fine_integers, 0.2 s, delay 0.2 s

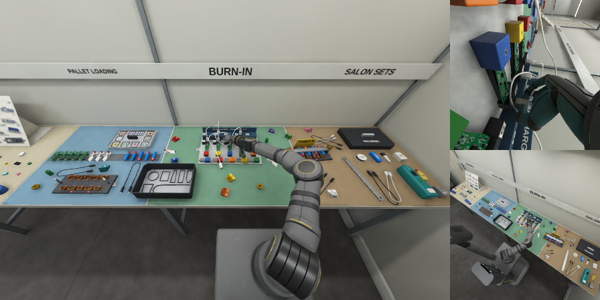R 701 130 48, 78 -4 -62, 19 97 18, 3, tips 13 27 90, 17 47 92, 6 38 53. Base. Head 0 48. Camera 18 158 699, 67 0 -74, 0 -100 0
70070,12984,4798,3131,22232,953,332,1346,2683,8998,1745,4748,9189,565,3801,5290,0,0,0,0,8392

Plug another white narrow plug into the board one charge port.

70159,12902,4370,3227,22212,904,0,1946,5484,7098,2144,2247,6889,567,3799,5299,-3,-6,0,-6,8393
